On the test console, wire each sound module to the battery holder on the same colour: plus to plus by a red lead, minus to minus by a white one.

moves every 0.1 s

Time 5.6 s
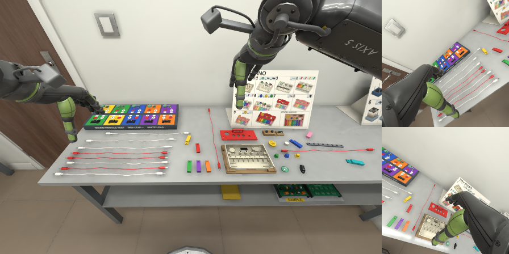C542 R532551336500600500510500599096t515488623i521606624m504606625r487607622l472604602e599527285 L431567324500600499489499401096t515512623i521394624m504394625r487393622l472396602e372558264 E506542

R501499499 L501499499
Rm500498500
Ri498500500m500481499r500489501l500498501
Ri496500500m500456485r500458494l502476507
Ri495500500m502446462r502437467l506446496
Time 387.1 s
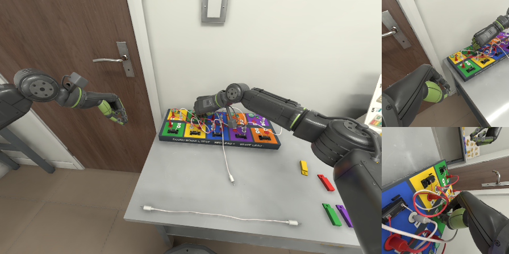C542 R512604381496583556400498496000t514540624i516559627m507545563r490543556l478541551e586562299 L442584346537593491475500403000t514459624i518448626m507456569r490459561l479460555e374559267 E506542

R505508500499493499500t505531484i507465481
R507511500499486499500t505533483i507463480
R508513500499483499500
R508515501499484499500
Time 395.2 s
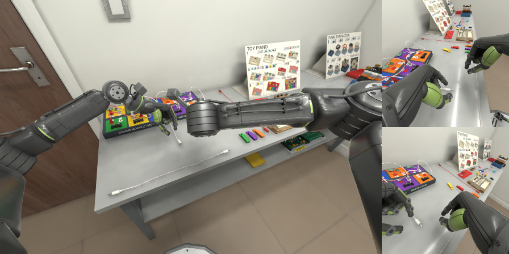C542 R503594340472592527568499573000t515537624i516554626m507543574r490540566l479539559e580540299 L484598347539584461436494423013t514473624i516434626m507456574r490460565l479461559e394571294 E506542

R445526504501526502500t500504500i500496499e416521518 L505529511496525493500t500499501i499500500
R462534502501518501500t500504500e441539510 L505529511496526493500
R480537501501509500500t500505500i500499500e470549505 L505526510496524494500
R495526500t500502500 L505516505497515496500
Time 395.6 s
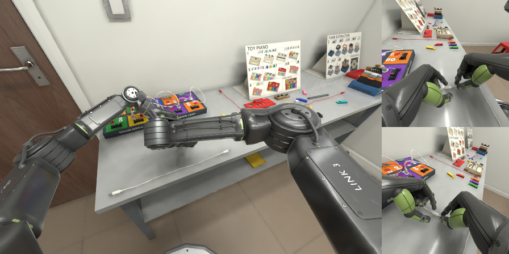C542 R489608342478592533583500556000t515540625i516553626m507543574r490540566l479539559e555554304 L486610350530576443413496450012t514472624i515434626m507456574r490460566l479461560e409578302 E506542

R500508499501501501500t500505498i501494498m500500498r500500498l500500499
R500498498m500500497r500500497l500500498
Rm500500497r500500497l500500497 L499499499501500501500t500499500
Rm500500497r500500497
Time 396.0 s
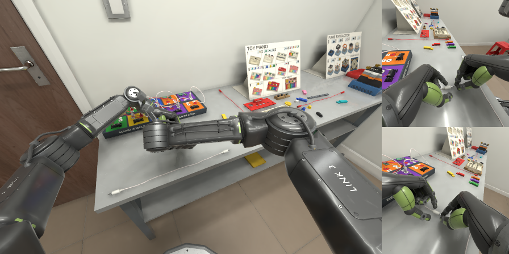C542 R489608342478591534583500555000t515540624i517551625m507543571r490540563l479539557e554557304 L485610351529576442412497452011t515471624i515434626m507456574r490460566l479461560e412579304 E506542

Rr500501498l500501498
Rm500500498r500501498
R502499499
R502499500
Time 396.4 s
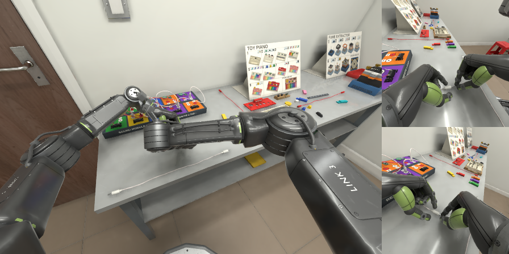C542 R489609342477591534583500555000t515540624i517551625m507543568r490541561l478540555e554557304 L485611351528576442412496452011t515471624i515434626m507456574r490460566l479461560e412579304 E506542

hold
Ri501496499
hold
Rt501504499
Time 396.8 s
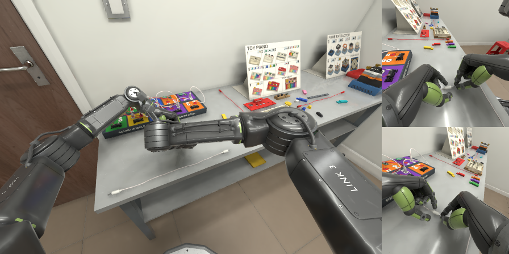C542 R489609342477591534583500555000t515540624i517551626m507543568r490541561l478540555e554557304 L485611351528577442412496452011t515471624i515434626m507456574r490460566l479461560e412579304 E506542

R502501501e500506500 L503501500
R503506506500499500500e503516499 L508506504500499500500e508501503
R504510508e503518499 L510509505
R503510505 L508508503
